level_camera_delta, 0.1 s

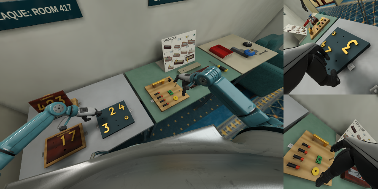R 247 486 393, 0 100 0, -25 0 97, 96, tips 15 -12 123, 21 106 124, 4 106 125. L -316 612 230, -1 100 -1, -90 -2 -44, 22, tips 16 -21 106, 17 -73 107, 7 -44 74. Base. Camera 676, 0 82 57, 100 0 0

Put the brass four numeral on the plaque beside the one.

R500500500 L543501531500503500500t500500500i500500500m500500500 B500500500
